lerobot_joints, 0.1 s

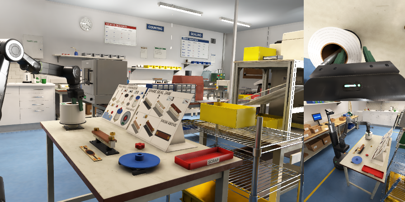R joints -36 31 65 0 71 20, 572 289 134, 18 12 -98, 27 -96 -7, 53. Torso joints 265. Base. Camera 153 -1117 350, 56 82 -11, 83 -56 3
{"j1.pos": -35.9, "j2.pos": 31.3, "j3.pos": 64.5, "j4.pos": -0.3, "j5.pos": 71.3, "j6.pos": 20.4, "grip.pos": 48, "t1.pos": 264.9, "forward.pos": 0.0, "left.pos": 0.0, "turn_left.pos": 0.0}

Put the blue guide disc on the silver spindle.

{"j1.pos": -35.9, "j2.pos": 30.9, "j3.pos": 63.0, "j4.pos": -0.3, "j5.pos": 73.3, "j6.pos": 20.4, "grip.pos": 48, "t1.pos": 264.9, "forward.pos": 0.0, "left.pos": -0.1, "turn_left.pos": 0.0}
